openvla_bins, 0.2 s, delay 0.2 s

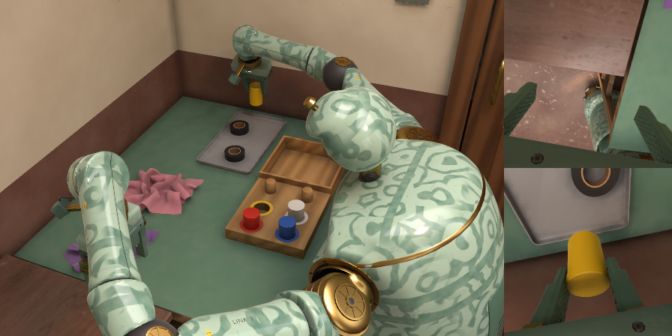R 13 -243 1722, 14 52 84, -93 -22 28, 40. L -231 183 991, 3 80 59, 47 -54 70, 110. Base. Camera 955, -3 -80 -59

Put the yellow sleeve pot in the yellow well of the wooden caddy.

129 150 98 128 129 128 0 128 128 128 128 128 128 255 128 128 128
